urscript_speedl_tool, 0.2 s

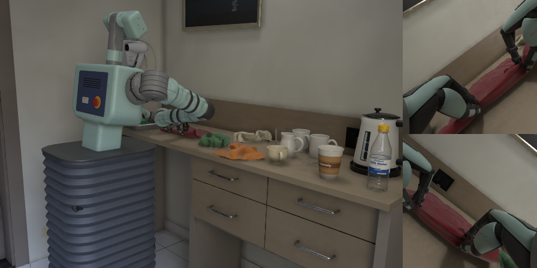R -82 390 1979, 25 85 47, 67 -50 54, 3, tips 11 27 105, 14 42 105, 5 43 107. L -160 397 2075, 52 84 15, -67 51 -54, 0, tips 14 -29 105, 18 -41 105, 3 -41 106. Base. Camera 1259, 0 20 98, 100 -2 0

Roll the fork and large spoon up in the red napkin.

speedl(in_tool([0.006, 0.010, -0.020, 0.47, -0.01, 0.06]), a=5) # right
rq_move(255) # right
set_thumb([0.000, 0.000, 0.000]) # right
set_index([0.000, 0.000, 0.000]) # right
set_middle([0.000, 0.000, 0.000]) # right
speedl(in_tool([0.004, -0.009, -0.016, -0.47, -0.01, -0.09]), a=5) # left
rq_move(255) # left
set_thumb([-0.004, 0.012, 0.006]) # left
set_index([0.001, -0.009, -0.002]) # left
set_middle([0.000, 0.000, 0.000]) # left
set_base([0.000, 0.000, 0.00])
